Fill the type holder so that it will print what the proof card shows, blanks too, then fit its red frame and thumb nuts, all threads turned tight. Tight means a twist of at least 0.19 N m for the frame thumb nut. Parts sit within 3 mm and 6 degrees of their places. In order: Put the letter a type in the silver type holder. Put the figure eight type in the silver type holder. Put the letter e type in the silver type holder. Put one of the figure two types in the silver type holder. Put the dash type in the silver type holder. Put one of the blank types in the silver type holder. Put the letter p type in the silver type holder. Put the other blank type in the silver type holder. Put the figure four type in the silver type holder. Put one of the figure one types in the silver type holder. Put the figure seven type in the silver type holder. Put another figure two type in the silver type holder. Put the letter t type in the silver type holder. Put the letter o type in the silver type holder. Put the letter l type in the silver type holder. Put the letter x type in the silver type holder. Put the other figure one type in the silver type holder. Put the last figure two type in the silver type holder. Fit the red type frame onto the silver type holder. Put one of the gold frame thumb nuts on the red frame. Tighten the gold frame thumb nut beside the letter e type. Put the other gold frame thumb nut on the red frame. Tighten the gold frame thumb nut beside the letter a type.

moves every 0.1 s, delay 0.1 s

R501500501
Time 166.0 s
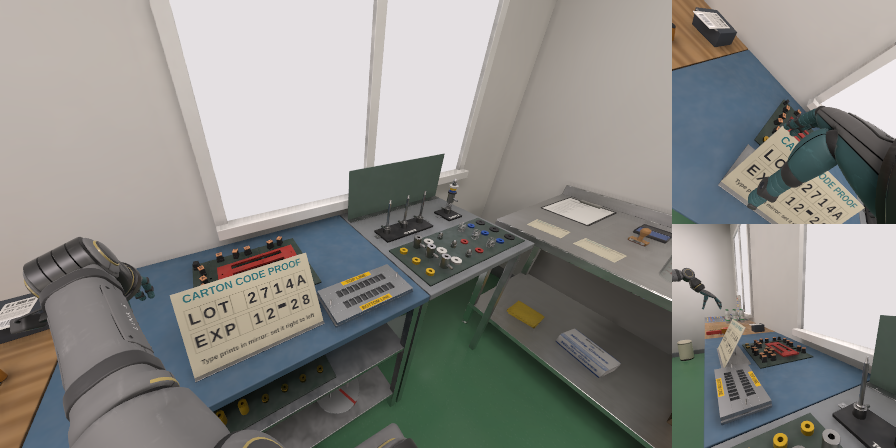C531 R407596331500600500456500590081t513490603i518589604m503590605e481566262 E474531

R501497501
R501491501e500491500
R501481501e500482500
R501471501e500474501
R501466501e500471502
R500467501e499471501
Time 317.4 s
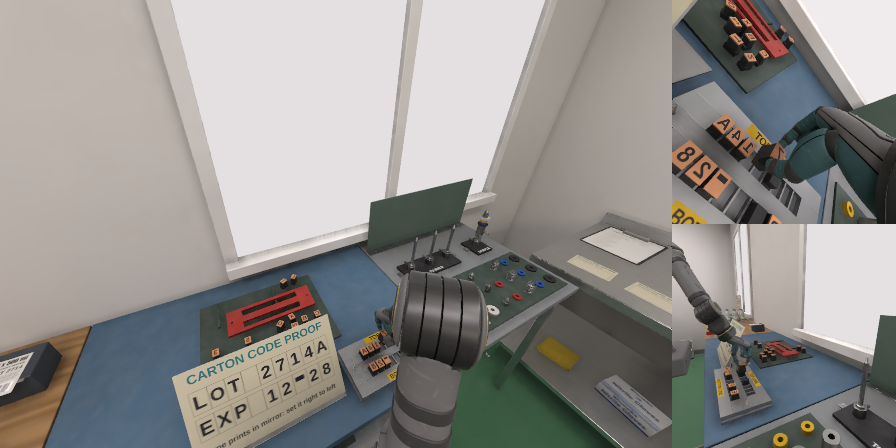C531 R535663366508600497455506589009t513524604i513553605m506537553e527556297 E474531

R499521500
R499520501
R499513502
R499508503
R499504502503500502500e508502502
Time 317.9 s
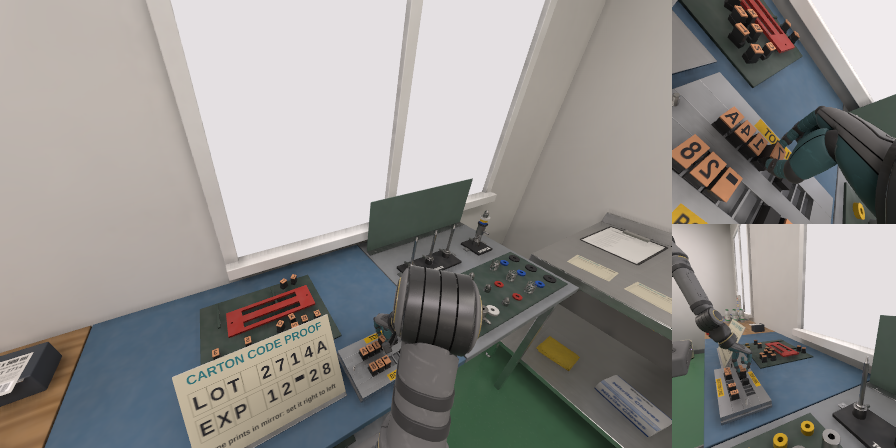C531 R535669367508600497455507589009t513524604i513553605m506537553e528558302 E474531

R501503499506500503500
R503502497507501505500t500514496
R504501497507501505500
R504501498505501504500
R504501500504500501500
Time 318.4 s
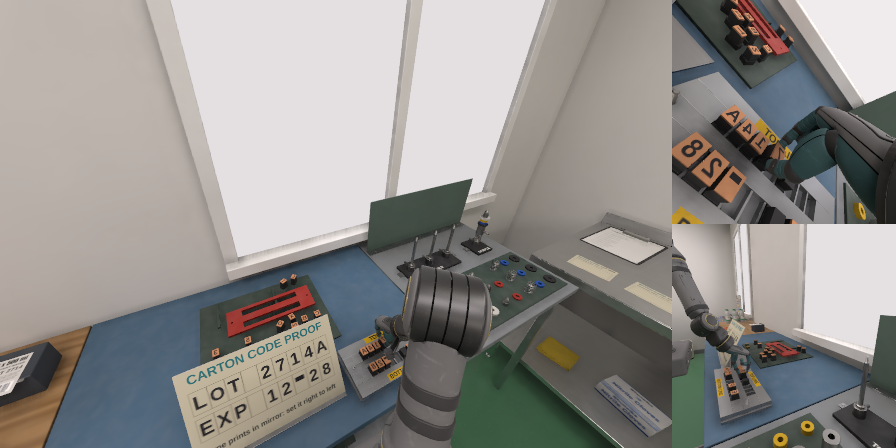C531 R535670366503600503455498589009t513524604i513553605m506537553e531559302 E474531

R501502500504500496500
R497504499505500491500
R494506497505500490500
R494506497504500491500
R496505498502500494500
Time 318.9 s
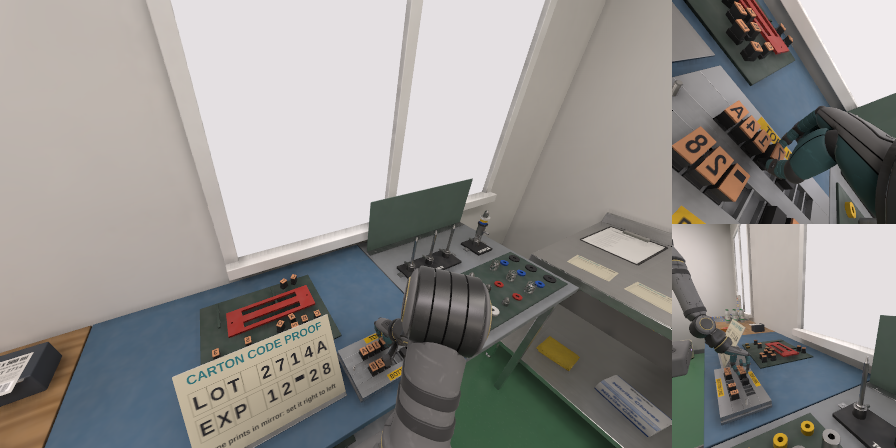C531 R535671366510599510455496589009t513524604i513553605m506537553e531559302 E474531

hold
hold
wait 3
Rt501507498i501492497
R500499500t501500500i500499500
Rt500499500i500501500
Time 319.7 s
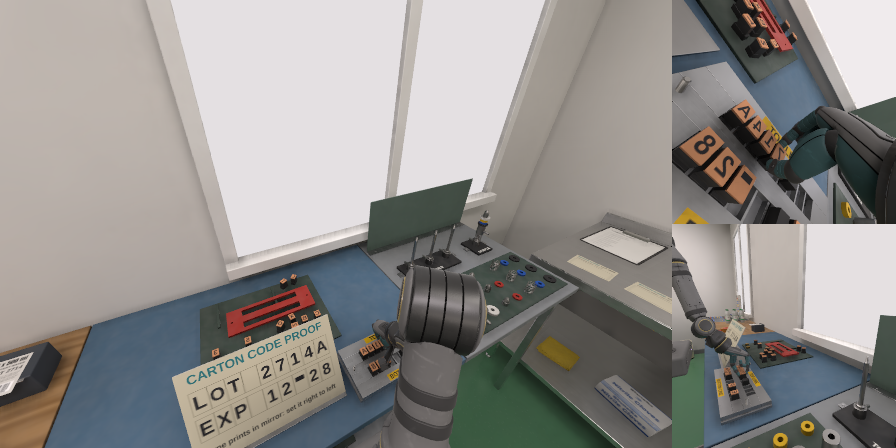C531 R534672366514598511455496589009t512524604i513553605m506537553e530558302 E474531

R500496500t500498500i500502500
R500488500i500502500
R499478501t499497500i500502500
R496469505496501503500t500497500i500503500
R490464511492503505500t500498500i500503500m500499503
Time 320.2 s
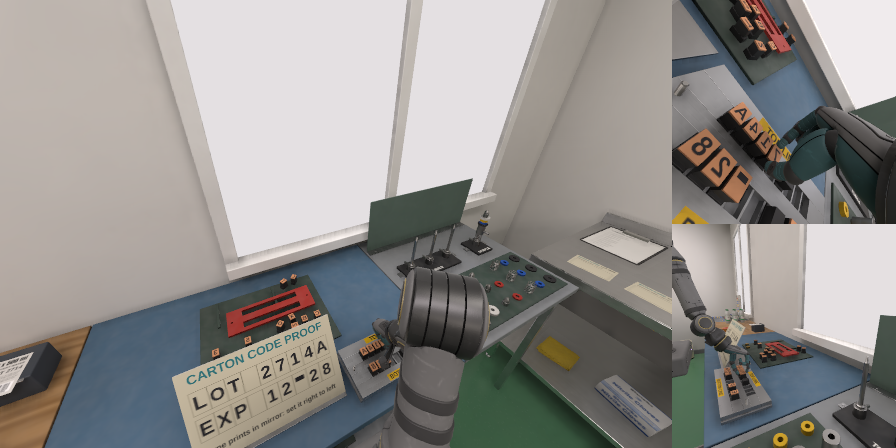C531 R534670365514599511455497589013t513521604i513556605m506537553e529557300 E474531

R483463518488508508500m500500505
R477463523486512510500t500499500
R469463526486518510500i500501500m499500505
R459463528487525510500m499500505
R450466528490531508500
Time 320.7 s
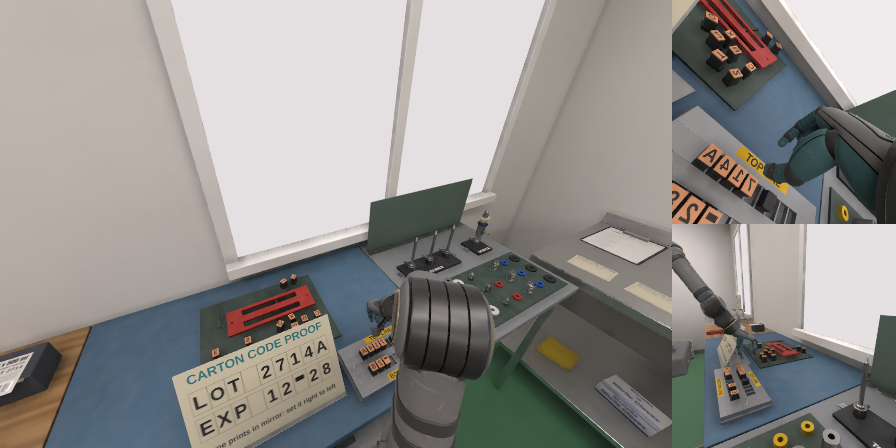C531 R528656371504600497463504593017t512519604i513559605m506537558e525555294 E474531

R446473526494535505500m500500503
R445480524498537502500e466502500
R445489520501538500500
R444495517503539498500
R443502513505539496500
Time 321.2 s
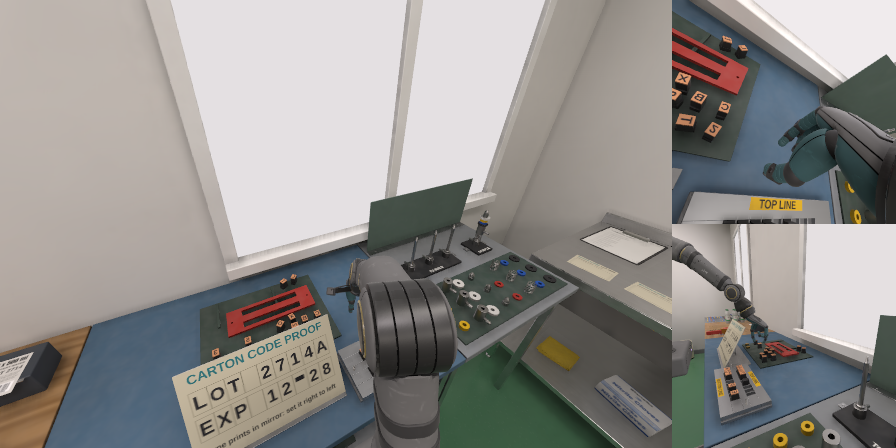C531 R508646381494599488505512599017t512519604i513560605m505537562e515555294 E474531

R443508510507540494500
R444516506508540493500
R445522503509540492500
R447529499509540491500
R449534496509540491500
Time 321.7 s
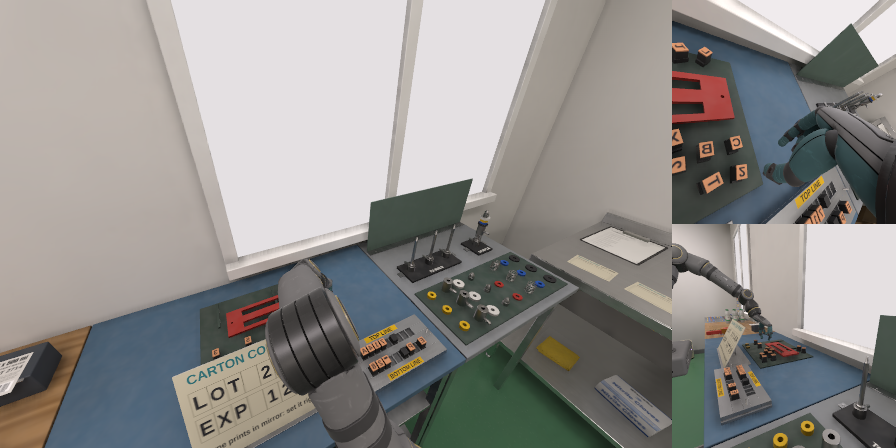C531 R487650385497600498554504584017t512519604i513560605m505537562e490563295 E474531

R452537493508538491500
R457537492507534491500
R466532493505527493500
R475525494503520494500
R486515496502513497500
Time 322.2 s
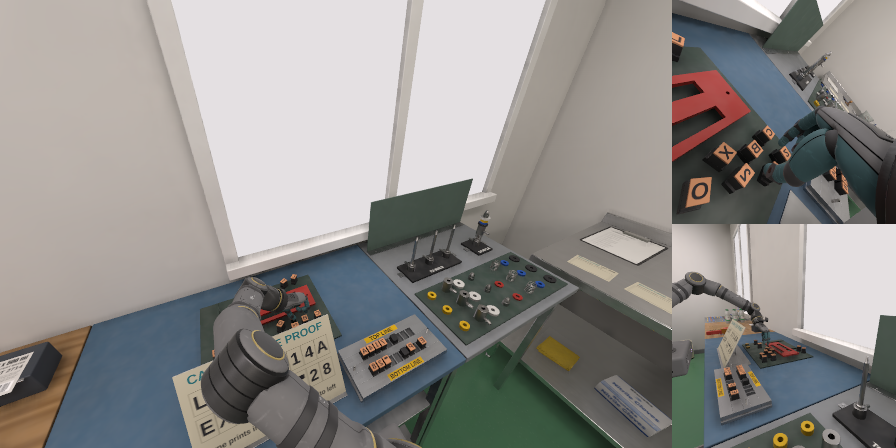C531 R470663383511599506586488549017t512519604i513560605m505537562e469586298 E474531

R493508498
hold
hold
hold
hold
hold
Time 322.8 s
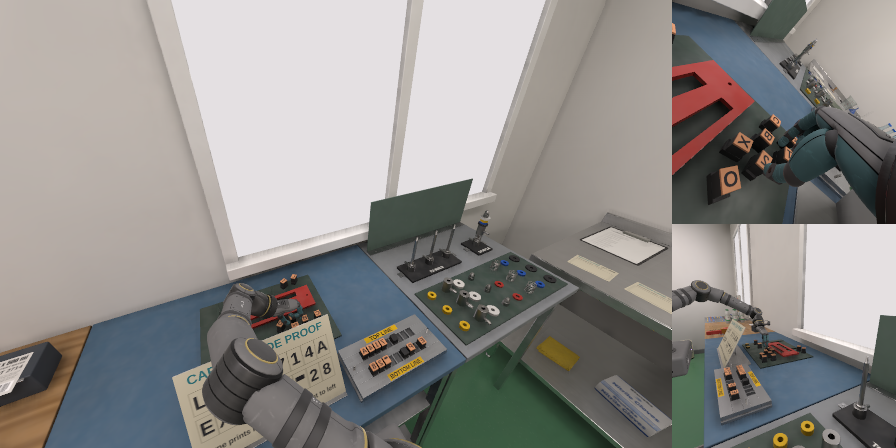C531 R466667382514599507591484539017t512519604i513560605m505537562e466593301 E474531

hold
R502499500
hold
hold
R501499501
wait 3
R501508500499500500500
R501515500
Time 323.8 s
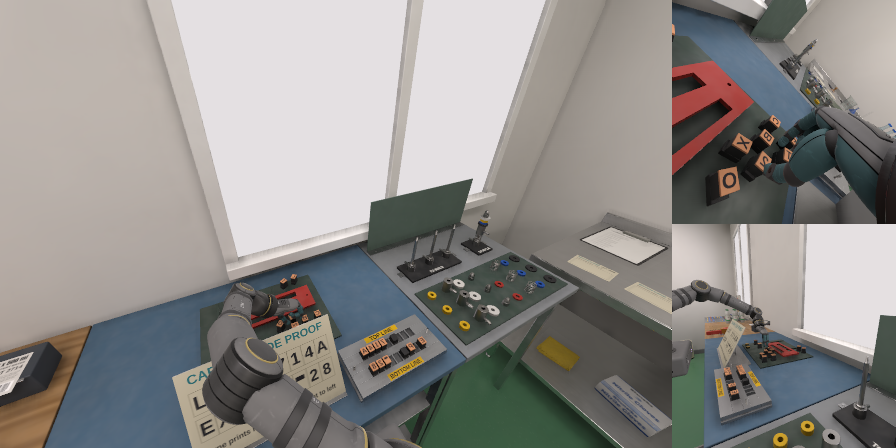C531 R466667382514599507591484539017t512519604i513560605m505537562e466593301 E474531

R501521500
R501520500t500502500i500497500
R501516500t500504500i500494500
R501511500
Rt500504500i500494500
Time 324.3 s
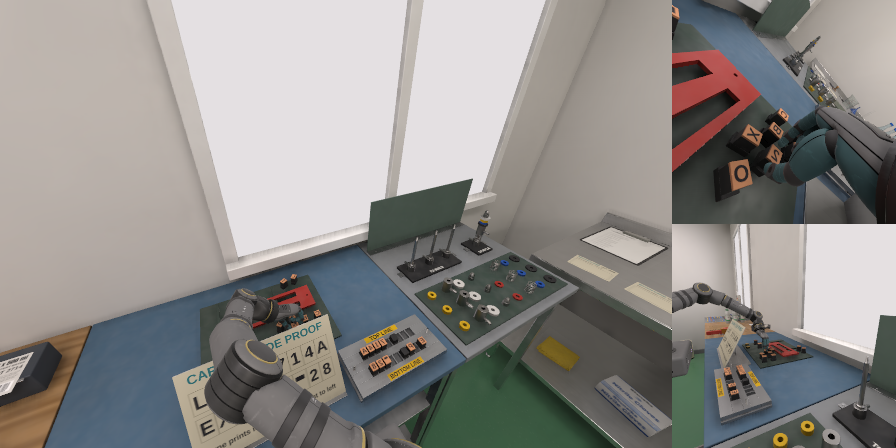C531 R467673382514599506591485539015t512520604i513558606m505537562e466596302 E474531

Rt500503500
Rt500502500i500496499
Rt501508498i502490497m500500498
Rt502514496i503485495m500500497
Rt502515495i503485494
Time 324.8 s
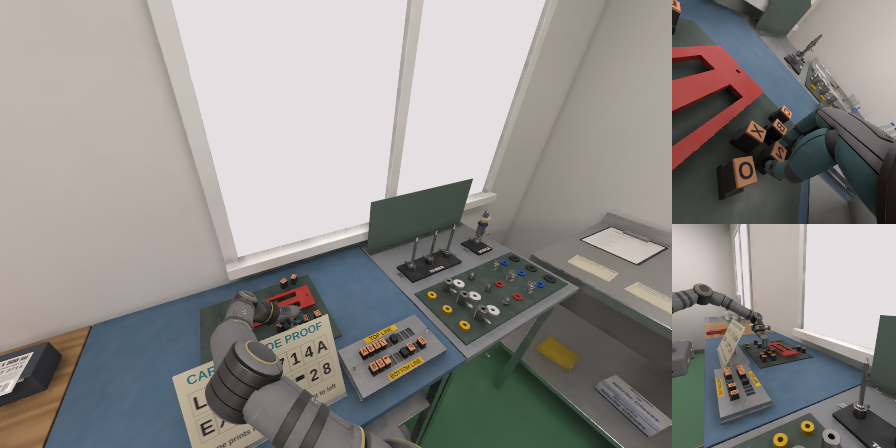C531 R467674382514599506591485539010t512523604i513553605m505537561e465597302 E474531

Rt501516495i502484494m500500497
R500494501m500500497
R500488501
R500476501t502516495m500500497
R502468500500499500500
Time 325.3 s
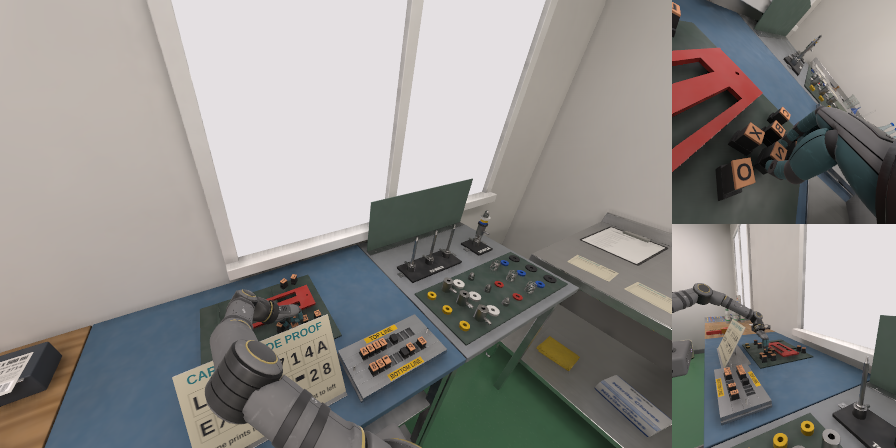C531 R466672382514599506591485539009t512523604i513552605m505537557e466596302 E474531

R507464502499495501500
R515465504499490503500m500500498
R527468507497483505500
R537470508496476507500
R545471509494470508500m500501498
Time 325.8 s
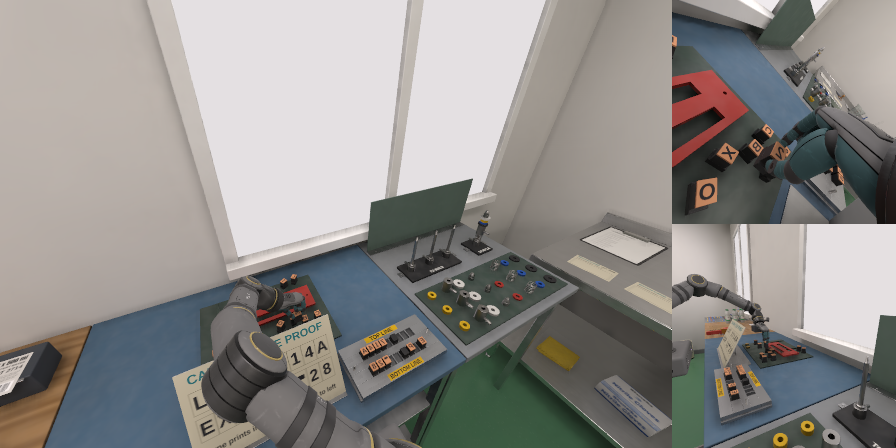C531 R471660383510599506586488549009t513523604i513553605m505537554e469586299 E474531

R551471508494465508500
R555473506493463508500
R556476504493462508500
R557480501493462508500
R557484498493461508500
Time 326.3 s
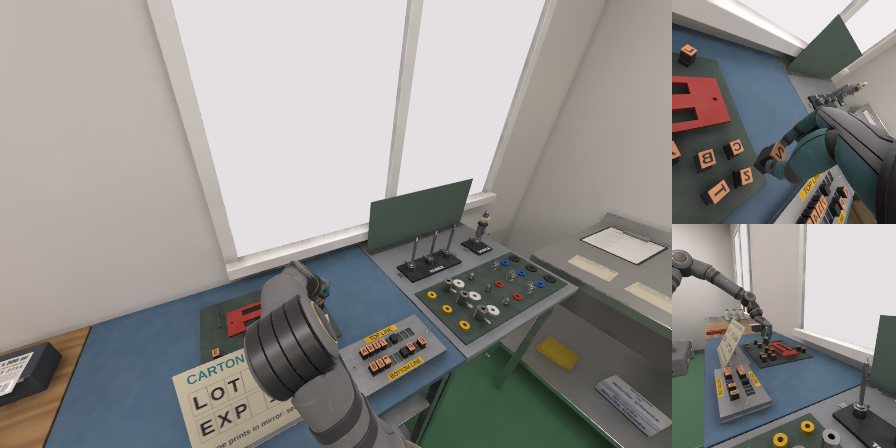C531 R490650386498600498556502583009t513523604i513553605m505538552e487565296 E474531

R558488494494461507500
R559492491495461505500
R559499488497462503500
R560506485499462501500
R561515480503463499500
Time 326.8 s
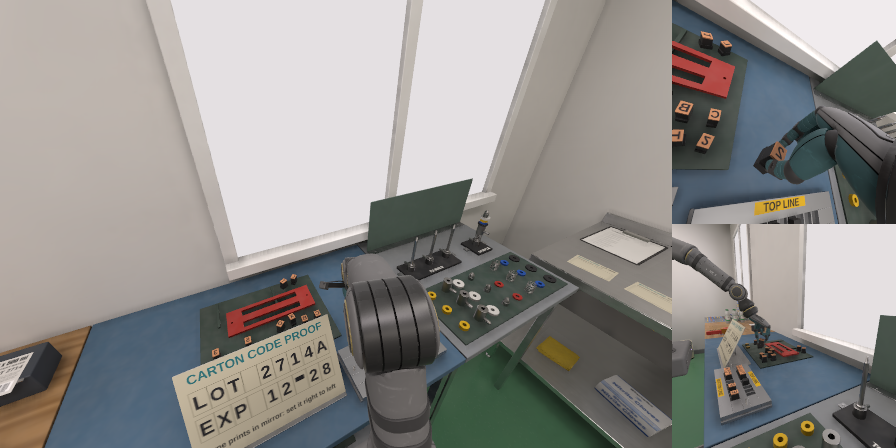C531 R511647382493599488509513599009t513523604i513553605m505538552e513555296 E474531

R561523476506464496500
R556529474511467494500
R550533473514472492500
R542532475516478492500
R533528480515484493500
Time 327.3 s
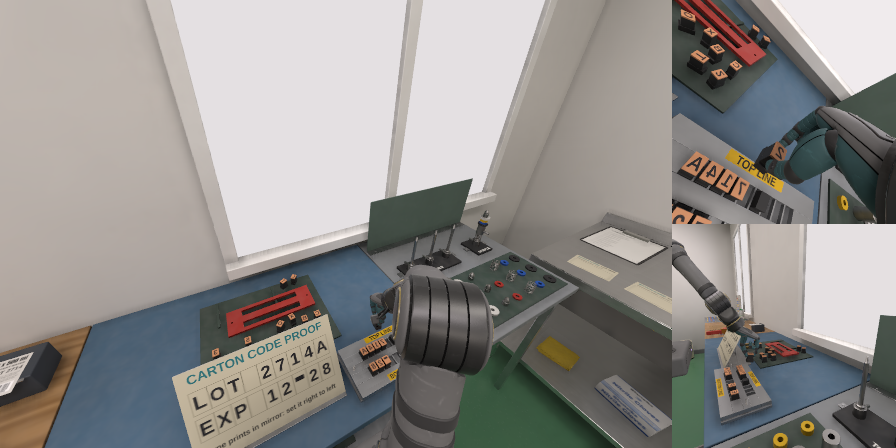C531 R532656373503600497466504594009t513523604i513553605m505538552e526555295 E474531

R522520486511490494500
R512512492507494496500
R505506497
hold
hold
